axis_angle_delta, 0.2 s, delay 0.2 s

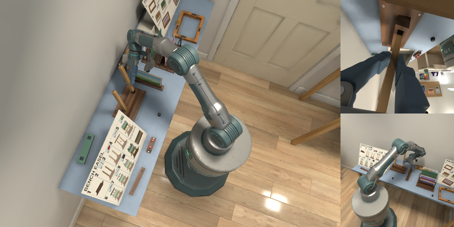R 489 -340 157, 14 71 -69, -91 37 21, 17. Base. Camera 428 329 1525, -10 -33 -94, -99 5 9

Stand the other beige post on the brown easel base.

position: -0.1 0.0 -0.6; rotation: 0.96 -0.29 0.04 0.5; gripper: 0.8
